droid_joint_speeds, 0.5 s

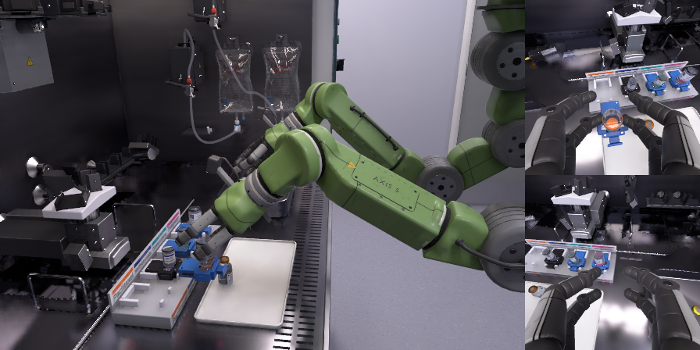R joints 2 -13 56 89 38 -99 113, 626 -184 1070, 76 11 -65, 14 -99 0, 30, tips 18 -23 147, 18 23 147, -18 25 146, -18 -25 146. L joints -7 -25 84 59 26 -81 110, 644 117 1053, 74 -13 -66, -18 -98 -1, 45, tips 18 31 146, 18 -31 147, -18 -19 145, -18 20 145. Torso joints 733. Base. Camera 421 731 1401, 16 -93 -34, -99 -16 -3

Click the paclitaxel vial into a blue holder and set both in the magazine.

[0.00, -0.01, 0.00, 0.01, 0.00, 0.00, 0.00, 0.76, 0.000, 0.000, 0.000, 0.000, 0.000, 0.000, 0.000, 0.000, 0.000, 0.000, 0.000, 0.000, 0.06, 0.86, -0.46, -0.63, -0.08, 0.30, -0.14, 0.64, 0.000, 0.000, 0.000, 0.000, 0.000, 0.000, 0.000, 0.000, 0.000, 0.000, 0.000, 0.000, 0.000, 0.000, 0.000, 0.000]
